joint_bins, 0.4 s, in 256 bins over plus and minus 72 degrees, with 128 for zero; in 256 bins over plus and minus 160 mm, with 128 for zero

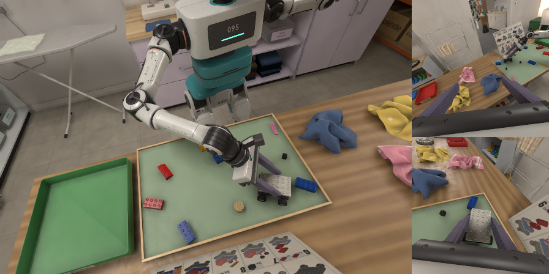R joints 75 40 -73 77 -88 51 -22, 662 -126 81, 44 55 -71, 79 -62 1, 63. L joints -11 81 82 121 -66 97 4, 334 368 409, 77 -34 -55, -48 -87 -13, 128. Torso joints 323. Base. Camera 814 -379 674, -57 18 -80, 41 91 -9

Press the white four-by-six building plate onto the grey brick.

127 127 127 126 127 128 127 105 128 128 128 128 128 128 128 255 128 128 128 128
